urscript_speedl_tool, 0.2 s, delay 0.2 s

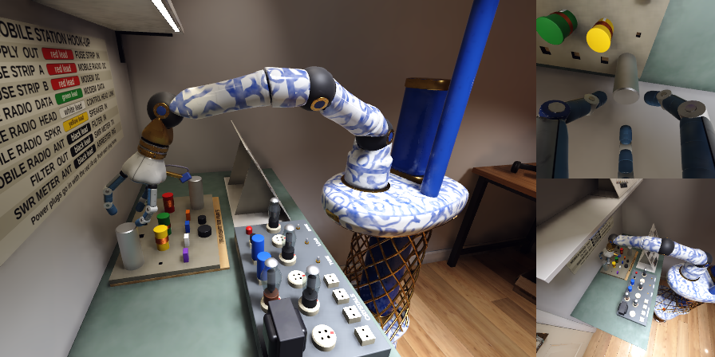R -309 328 537, -38 91 -15, -7 -19 -98, 56, tips 0 -36 146, 31 18 146, -31 18 146. Base. Camera 497, 1 40 92, 100 -3 0

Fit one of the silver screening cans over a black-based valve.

speedl(in_tool([-0.002, 0.001, 0.005, 0.00, 0.00, 0.00]), a=5)
rq_move(154)
set_thumb([0.000, 0.000, 0.000])
set_index([0.000, 0.000, 0.000])
set_middle([0.000, 0.000, 0.000])
set_base([0.000, 0.000, 0.00])
